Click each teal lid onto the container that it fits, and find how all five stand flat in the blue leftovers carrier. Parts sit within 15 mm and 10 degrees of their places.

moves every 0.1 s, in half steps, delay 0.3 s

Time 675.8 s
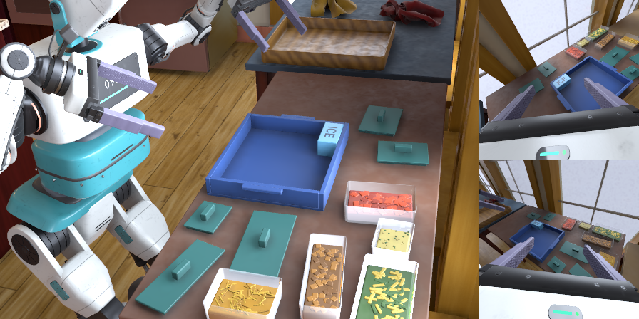C532 R453627501580553529521521404128e375648439 L520640617554563444426504433128e451655692

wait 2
L502500499
L504502500498500501500
L509504500496498502500
L513504499495498504500e507508497
L515506500495498504500e511510495
L519508498494498505500e512512492
L522508496494498505500e514510492
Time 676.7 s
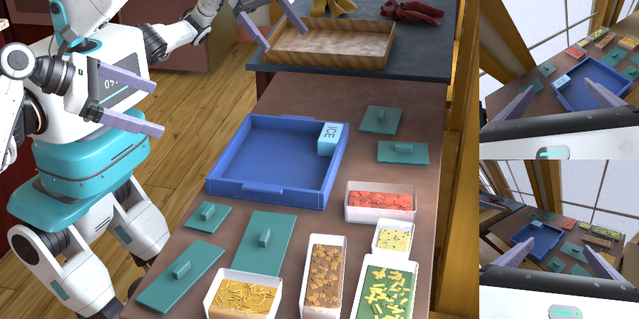C532 R453627501580553529521521404128e375648439 L521641617554562444427502432128e452656692

L525510497492498506500e512508492
L527514496492496506500e512510492
L531516495493496508500e516512491
L533516491493496508500e519510489
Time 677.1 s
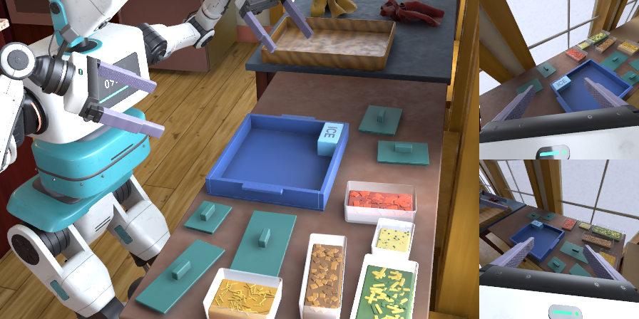C532 R453627501580553529521521404128e375648439 L525642617552562441427496431128e455658690

L536520492491496509500e520512486
L537524490492496510500e520512486
L539526489493496510500e522510486
L540528486493496510500e524508485
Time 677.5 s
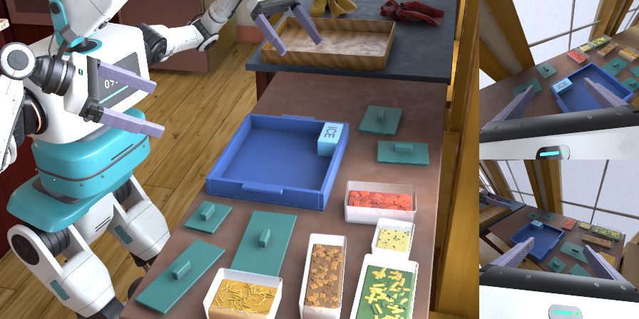C532 R453627501580553529521521404128e375648439 L532646615550561439430487430128e459660688

L541530483495496509500e524506485
L543532483496496511500e528506480
L543534483498496510500e528506480
L544538482500494509500e527504481
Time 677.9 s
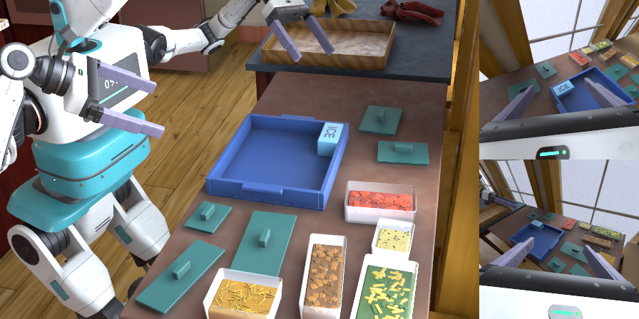C532 R453627501580553529521521404128e375648439 L541652613547562437433478429128e464661685

L542538481500494509500e527500481
L543538483502494510500e527498481
L541540483504494509500e528494480
L542540485505494506500e525494482
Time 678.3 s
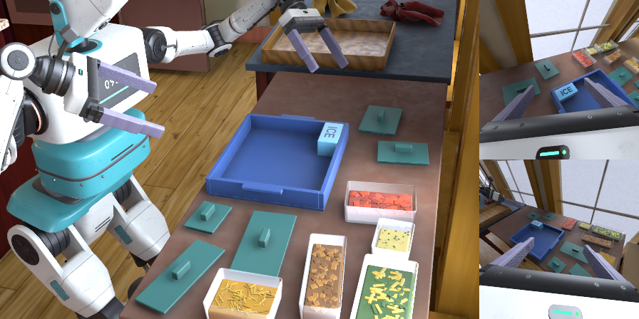C532 R453627501580553529521521404128e375648439 L550659609544564438438472427128e470662681

L541540488507494506500e526496479
L541540492507494506500e525490482
L538540496509492505500e520486486
L538536500511492504500e520482486
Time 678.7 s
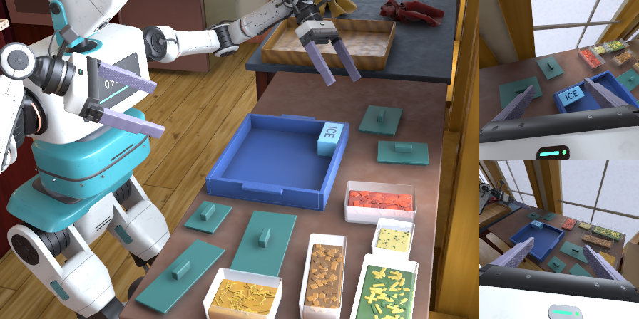C532 R453627501580553529521521404128e375648439 L559668606542569442443471424128e476660677

L537534505512492503500e521484484
L535532510512492503500e518482487
L533530514512492501500e514482492
L533524520513492500500e512480492
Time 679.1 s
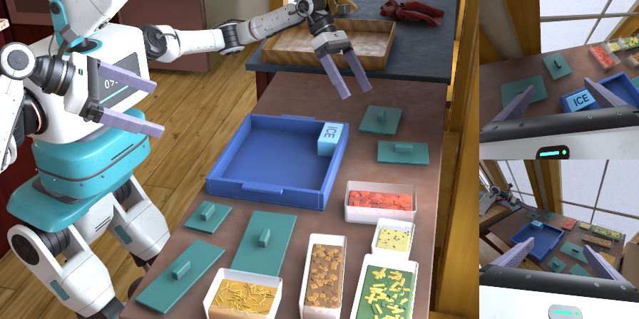C532 R453627501580553529521521404128e375648439 L568676605542575449448474419128e481657673

L532522523513490500500e515480489
L531518525513490499500e513484490
L528518527513492499500e510482493
L526514528513492499500e510482493
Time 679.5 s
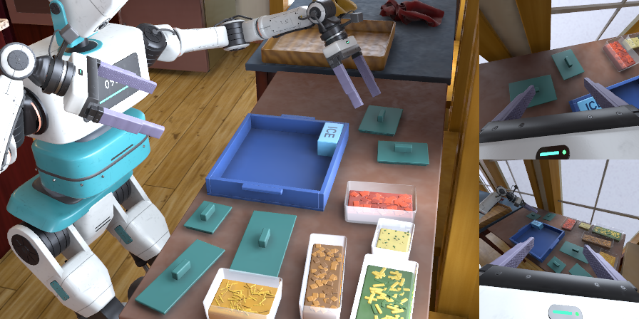C532 R453627501580553529521521404128e375648439 L575682609544580459453482414128e484653671

L524510529513492499500e506484495
L521508528510492498500e504484498
L519506527508494498500e504484498
L516504526508494498500e504486498
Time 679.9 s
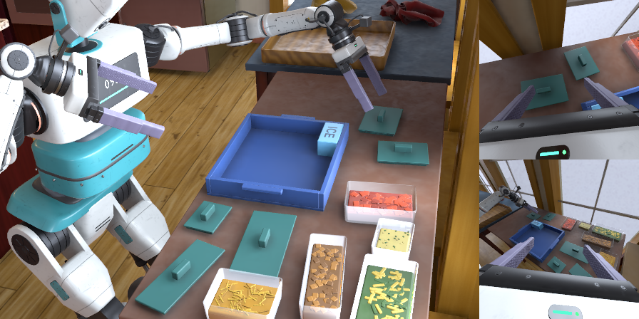C532 R453627501580553529521521404128e375648439 L581686615547583470459490409128e486649669

L514504522508494498500e505492496
L511502519506496499500e505494496
L508502514504498500500e500490500
L507502510504498498500e502494499
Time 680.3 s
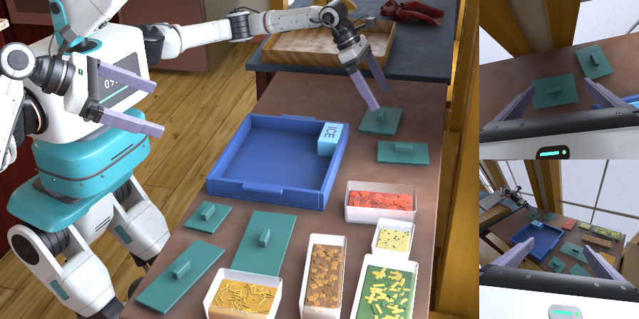C532 R453627501580553529521520404128e375648439 L585687620549584478463497407128e487647668

L503500505
hold
hold
L501500502500500500460
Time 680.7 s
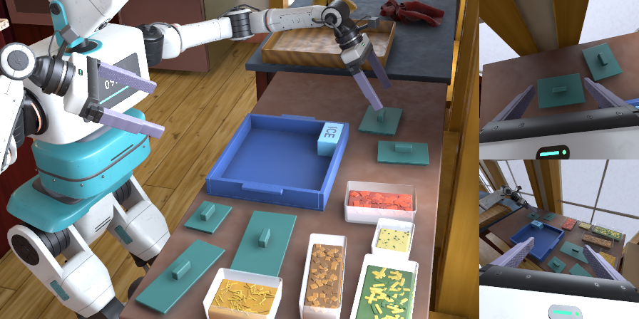C532 R453627501580553529521521404128e375648439 L587687623550585482465500406128e487645668

L501508502500500500460
L500520500500500500460
L498534501500500500460
L498544501500498500479
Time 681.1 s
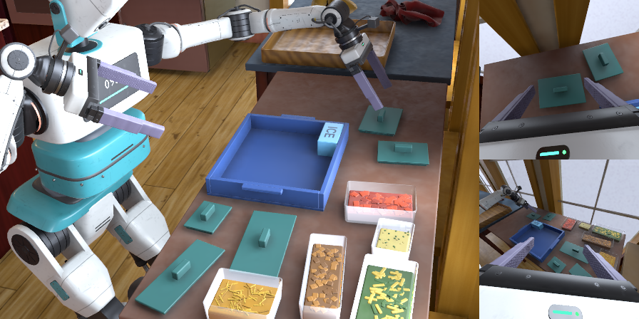C532 R453627501580553529521521404128e375648439 L587688623550585482465500406118e487646668

L498546501
L500544500
L500536500
L500524500
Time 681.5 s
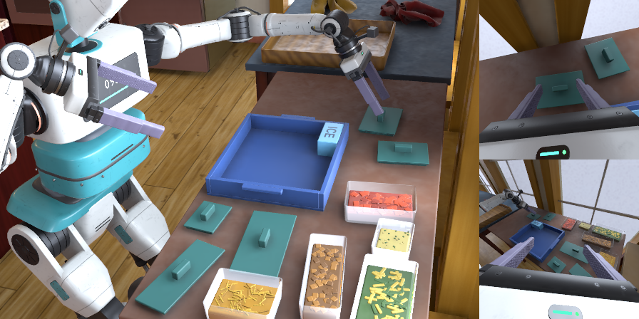C532 R453627501580553529521521404128e375648439 L587697624550585482466500406082e486648669

L498512501
hold
L500500500
hold
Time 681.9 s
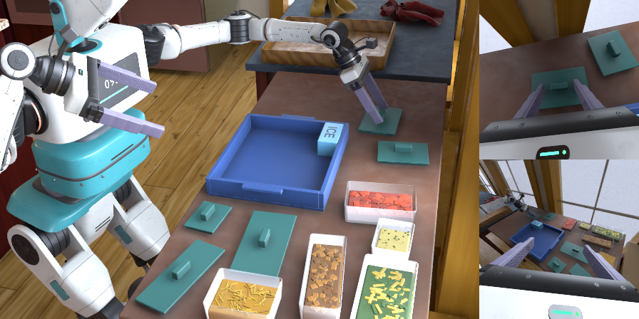C532 R453627501580553529521521404128e375648439 L587702624550585482466500406075e486649669

L500500500500500500460
L500500500500500500460
L500500500500500500460
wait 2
L500500500500500500460
L500500500500500500490
L500500500500500500490
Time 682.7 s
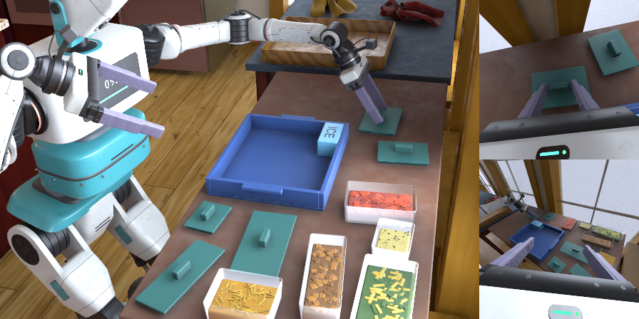C532 R453627501580553529521521404128e375648439 L587702624550585482466500406045e486649670

L500500500500500500490
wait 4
L500486500
L499472498
L499450494
L499436487500502500500
L492430468500510500500
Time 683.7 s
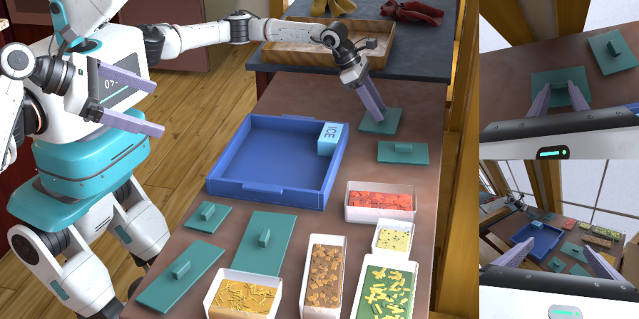C532 R453627501580553529521521404128e375648439 L587700624550585482466500406044e486648669

L486438451500520500500
L485454443500528500500
L485472443500534500500
L483486444500536500500
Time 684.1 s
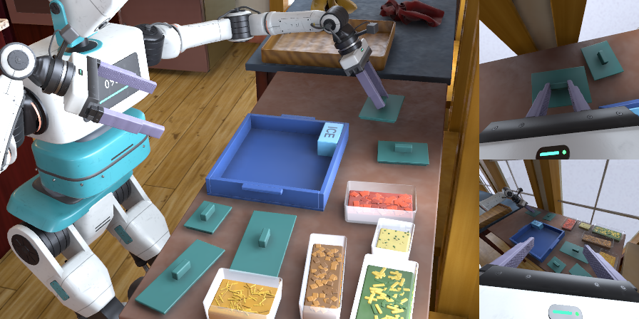C532 R453627501580553529521521404128e375648439 L585687619549585479461500408044e488646667

L482492442500536500500
L483494439498536501500
L483496439498536501500
L481500440500536500500
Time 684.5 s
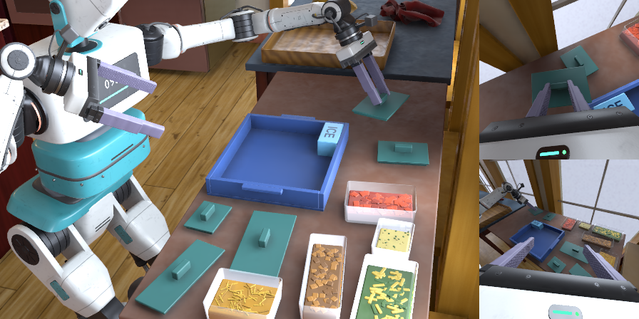C532 R453627501580553529521521404128e375648439 L582682606542585468439500420044e491646663

L480500443500536500500
L480500443500536500500
L482500442500536500500
L482500447500532500500
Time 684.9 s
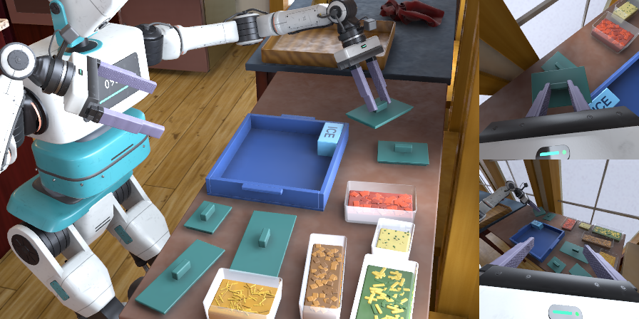C532 R453627501580553529521521404128e375648439 L578681593532585458420500440044e495646656

L485500452500524500500
L489506466500514500500
L494512478500508500500
L498510490
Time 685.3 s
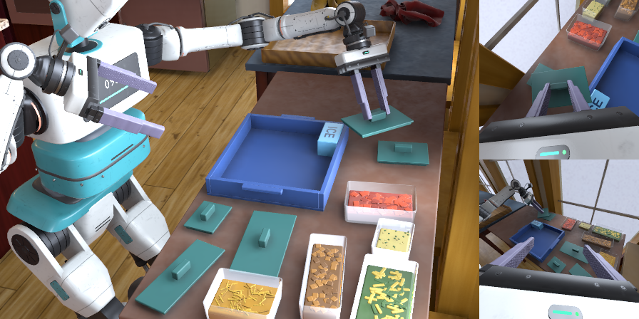C532 R453627501580553529521521404128e375648439 L574681581520585451408500462044e499646648

L498504496
hold
hold
B500500499
